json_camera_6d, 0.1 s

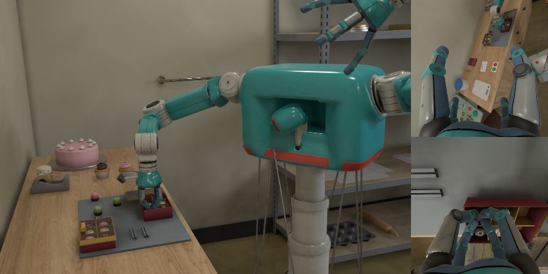R -181 228 1452, 3 97 24, 49 -22 84, 10, tips 0 -11 122, 11 0 122, 0 12 122, -11 0 122. L 237 -190 857, -73 52 45, 38 -23 89, 126, tips 0 73 123, 73 0 123, 0 -73 123, -73 0 123. Base. Camera 601, -3 -97 -23
{"right": {"position": [-0.181, 0.228, 1.452], "rotation": [-0.872, -0.087, 0.482, 0.489, -0.222, 0.844], "gripper": 0.010, "thumb": [0.000, -0.011, 0.122], "index": [0.011, 0.000, 0.122], "middle": [0.000, 0.012, 0.122], "ring": [-0.011, 0.000, 0.122]}, "left": {"position": [0.237, -0.190, 0.857], "rotation": [-0.566, -0.824, 0.028, 0.385, -0.234, 0.893], "gripper": 0.126, "thumb": [0.000, 0.073, 0.123], "index": [0.073, 0.000, 0.123], "middle": [0.000, -0.073, 0.123], "ring": [-0.073, 0.000, 0.123]}, "base": [0.000, 0.000, 0.000]}

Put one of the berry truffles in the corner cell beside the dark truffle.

{"right": {"position": [-0.182, 0.225, 1.450], "rotation": [-0.872, -0.086, 0.482, 0.488, -0.221, 0.844], "gripper": 0.012, "thumb": [0.000, -0.013, 0.123], "index": [0.013, 0.000, 0.123], "middle": [0.000, 0.013, 0.123], "ring": [-0.013, 0.000, 0.123]}, "left": {"position": [0.237, -0.190, 0.857], "rotation": [-0.566, -0.824, 0.028, 0.385, -0.234, 0.893], "gripper": 0.126, "thumb": [0.000, 0.073, 0.123], "index": [0.073, 0.000, 0.123], "middle": [0.000, -0.073, 0.123], "ring": [-0.073, 0.000, 0.123]}, "base": [0.000, 0.000, 0.000]}
